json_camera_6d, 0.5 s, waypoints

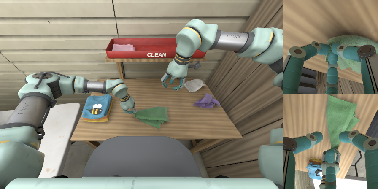R 155 -51 504, -3 57 82, -35 76 -54, 32, tips 0 -24 147, 21 12 147, -21 12 146. L -61 119 661, 25 65 72, 25 -76 60, 0, tips 0 8 142, 5 -6 141, -7 1 140. Base. Head 0 48. Camera 640, 0 -67 -75
{"right": {"position": [0.155, -0.051, 0.504], "rotation": [0.935, 0.304, -0.181, -0.353, 0.762, -0.543], "gripper": 0.032, "thumb": [0.000, -0.024, 0.147], "index": [0.021, 0.012, 0.147], "middle": [-0.021, 0.012, 0.146]}, "left": {"position": [-0.061, 0.119, 0.661], "rotation": [-0.934, -0.030, 0.357, 0.253, -0.761, 0.598], "gripper": 0.000, "thumb": [0.000, 0.008, 0.142], "index": [0.005, -0.006, 0.141], "middle": [-0.007, 0.001, 0.140]}, "base": [0.000, 0.000, 0.000], "head": [0.000, 0.838]}

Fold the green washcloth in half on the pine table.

{"right": {"position": [0.175, 0.027, 0.536], "rotation": [0.996, -0.027, 0.089, 0.075, 0.794, -0.603], "gripper": 0.032, "thumb": [0.000, -0.024, 0.147], "index": [0.021, 0.012, 0.147], "middle": [-0.021, 0.012, 0.146]}, "left": {"position": [-0.061, 0.119, 0.661], "rotation": [-0.934, -0.029, 0.357, 0.252, -0.761, 0.598], "gripper": 0.027, "thumb": [0.000, -0.014, 0.126], "index": [-0.022, 0.013, 0.115], "middle": [0.022, 0.012, 0.115]}, "base": [0.000, 0.000, 0.000], "head": [0.001, 0.838]}
